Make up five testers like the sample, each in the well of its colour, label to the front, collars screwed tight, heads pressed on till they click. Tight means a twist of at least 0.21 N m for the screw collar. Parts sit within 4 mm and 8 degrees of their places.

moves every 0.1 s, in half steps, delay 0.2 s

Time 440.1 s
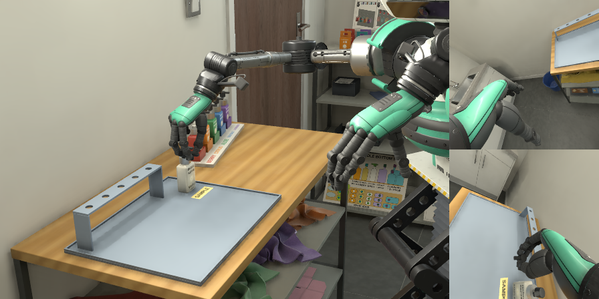C520 R475621586497600498424497436010t515534624i525557625m507561625r490543556l478542550e549583667 L554590465500600501598499518096t515512623i521394624m504394625r487393622l472396602e636597445

R496482609500486500500
R498486609500486500500
R498486609500486500500
R496484609498486500500
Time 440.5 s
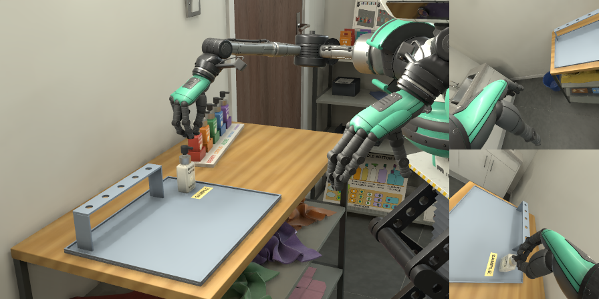C520 R474616609497600497431496428010t515534624i525557625m507561625r490543556l478542550e558581678 L554590465500600501598499518096t515512623i521394624m504394625r487393622l472396602e636597445

R496486609498488498500
R496488609500488498500
R496488607500490500500e511492508
R497500601500490500500e509492506
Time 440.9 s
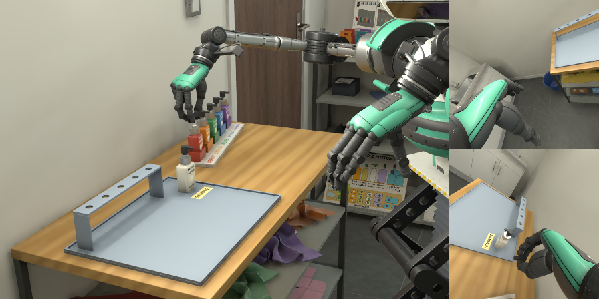C520 R473613632497600496438495422010t515534624i525557625m507561625r490543556l478542550e565581683 L554590465500600501598500518096t515512623i521394624m504394625r487393622l472396602e636597445

R497516591502492500500
R498528565
R499530538
R501518516500500500500
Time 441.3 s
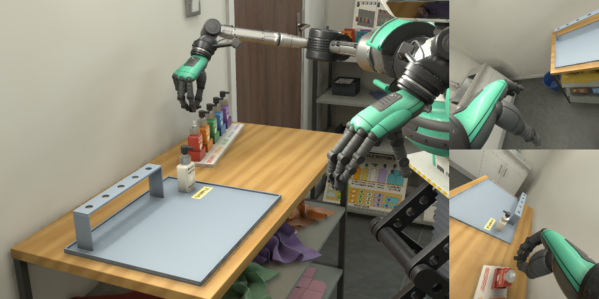C520 R473613654497600495444495417010t515534624i525557625m507561625r490543556l478542550e567580685 L554590465500600501598500518096t515512623i521394624m504394625r487393622l472396602e636597445

R501506504
hold
hold
R500502500500508500500
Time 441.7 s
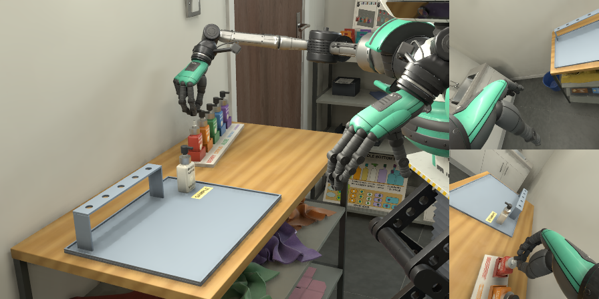C520 R472617659497600495444495417010t515534624i525556625m507561625r490543556l478542550e567581685 L554590465500600501598499518096t515512623i521394624m504394625r487393622l472396602e636597445

R500506500500516500500
R500508500500520500500
R500510498500518500500
R502512498500512500500
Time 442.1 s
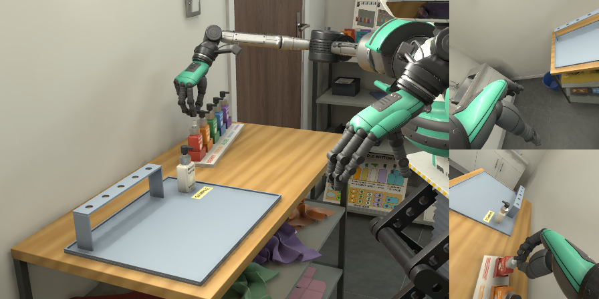C520 R472618659497600496438495421010t515534624i525556625m507561625r490543556l478542550e568580686 L554590465500600501598499518096t515512623i521394624m504394625r487393622l472396602e636597445

R502512500
R500510500t503516495m499491496
R500508500
R500506500
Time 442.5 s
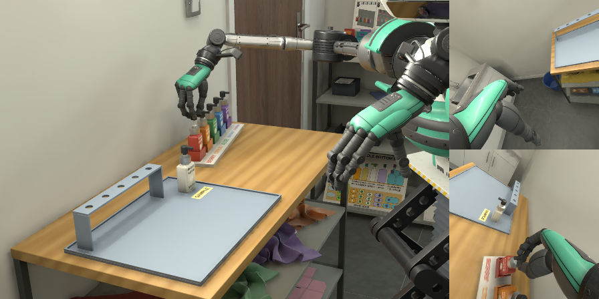C520 R473620659497600496433495426010t515534624i525556625m507561625r490543556l478542550e571580687 L554590465500600501598499518096t515512623i521394624m504394625r487393622l472396602e636597445

R500504500
R500506500
R500508500
hold
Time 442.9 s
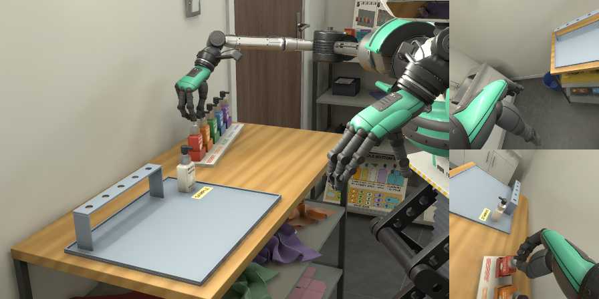C520 R472621659496600496433495426009t516534624i525557625m506560625r490543556l478542550e571581687 L554590465500600501598500518096t515512623i521394624m504394625r487393622l472396602e636597445

hold
R502510502500498500500
R502514502500494500500t501516494
R500518502500492500500
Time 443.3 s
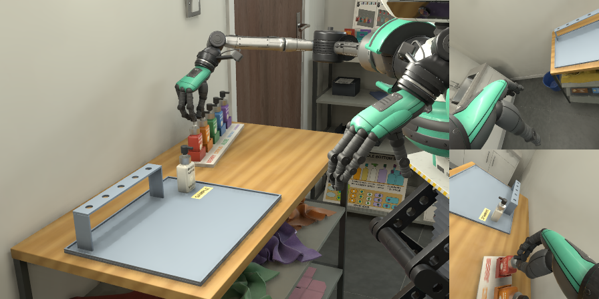C520 R472621658496600496433494426009t516534624i525557625m506560624r490543556l478542550e571581687 L554590465500600501598500518096t515512623i521394624m504394625r487393622l472396602e636597445

R500516500500492500500
R500516500500494498500
R500518500500494498500t499515495m500493497
hold
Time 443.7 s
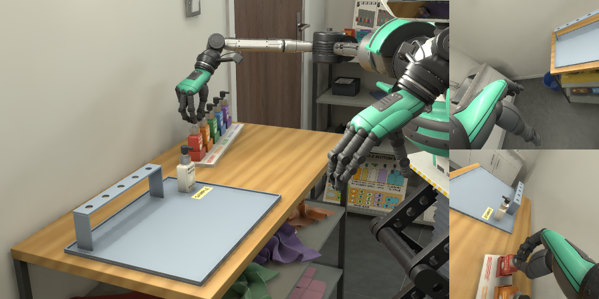C520 R473623659496600496437494423009t517534624i525556625m506560624r490543556l478542550e570581687 L554590465500600501598500518096t515512623i521394624m504394625r487393622l472396602e636597445

hold
hold
hold
R498502502497500493500
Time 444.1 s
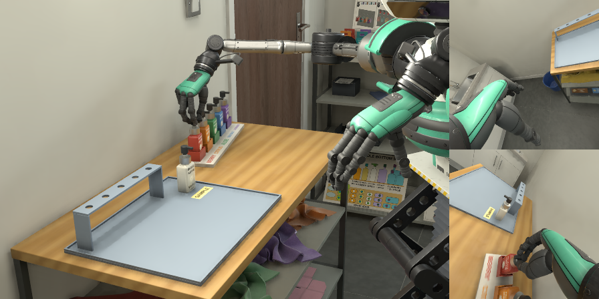C520 R473624659496600495438494422009t516534624i525556625m506560624r490543556l478542550e570582687 L554590465500600501598500518096t515512623i521394624m504394625r487393622l472396602e636597445

R498498502496500489500
R498498500496500491500
hold
R500498500
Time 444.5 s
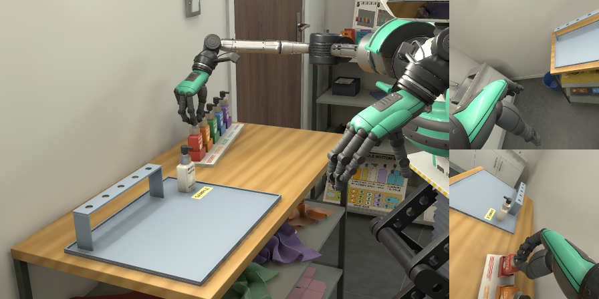C520 R473624659501600494438496422009t516534624i525556625m506560624r490543556l478542550e568582685 L554590465500600501598499518096t515512623i521394624m504394625r487393622l472396602e636597445

hold
Rt500512497i498494498m500494498
R500502500t500504499i499498499m500498499
Rt500499500i500501500m500501500
Ri500501500
Rt500498500i500502500m500502500
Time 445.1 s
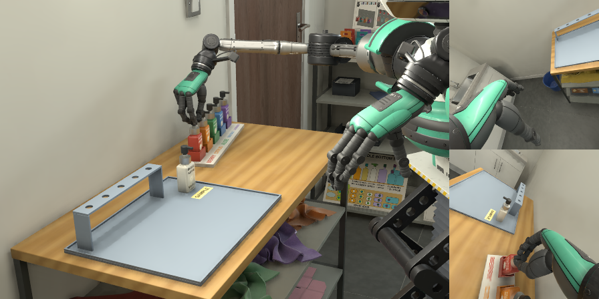C520 R472624659502600493438496422010t515533624i524557625m506561624r490543556l478542550e567582685 L554590465500600501598500518096t515512623i521394624m504394625r487393622l472396602e636597445

R500490500t500498500i500502500m500503500
R500476500t500494500i500507500m500506500r500499501l500499501
R500468500t500492500i500512500m500509501r500499502l501497503
R500470500m500506501r500498506l500499504
R500482500i499506500r500499504l501498504
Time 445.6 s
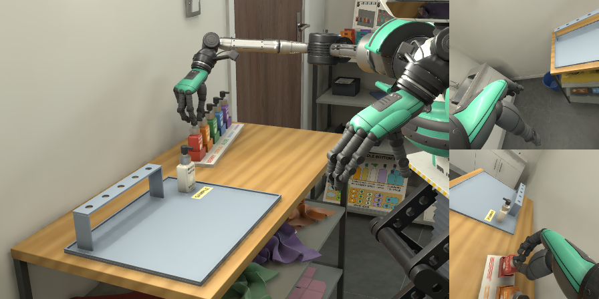C520 R473622659502600493438496422017t515530624i525560625m506565624r490543556l478542551e567582685 L554590465500600501598499518096t515512623i521394624m504394625r487393622l472396602e636597445

Rl501499505
R500500500r500498503l501499504
Rr500498503l500500503
R502496498t500497500i500503500m500503500r500499503
